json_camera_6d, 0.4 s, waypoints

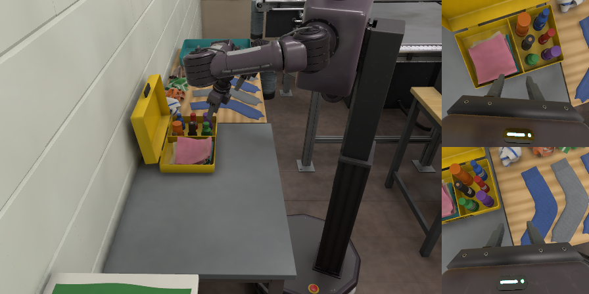R 80 -284 1625, -44 67 60, 20 -58 79, 49. L -34 -136 1423, -27 69 67, 41 -55 73, 47. Base. Camera 905, -2 -81 -59
{"right": {"position": [0.080, -0.284, 1.625], "rotation": [-0.874, -0.471, -0.119, 0.204, -0.577, 0.791], "gripper": 0.049}, "left": {"position": [-0.034, -0.136, 1.423], "rotation": [-0.874, -0.468, 0.133, 0.405, -0.548, 0.732], "gripper": 0.047}, "base": [0.000, 0.000, 0.000]}

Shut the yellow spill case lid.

{"right": {"position": [0.073, -0.284, 1.622], "rotation": [-0.866, -0.481, -0.137, 0.196, -0.578, 0.792], "gripper": 0.053}, "left": {"position": [-0.030, -0.122, 1.400], "rotation": [-0.877, -0.463, 0.129, 0.397, -0.548, 0.736], "gripper": 0.047}, "base": [0.000, 0.000, 0.000]}
